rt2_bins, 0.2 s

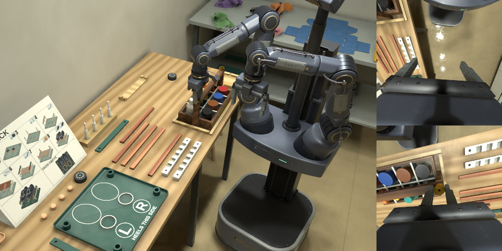R 258 -367 162, 0 0 -100, 100 9 0, 28. L 371 -72 321, 0 0 -100, 0 100 0, 110. Base. Camera 1483 401 1175, -65 -43 -63, -58 81 5

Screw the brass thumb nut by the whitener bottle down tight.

0 128 128 129 128 128 164 255 128 128 128 128 128 128 0 128 128 128
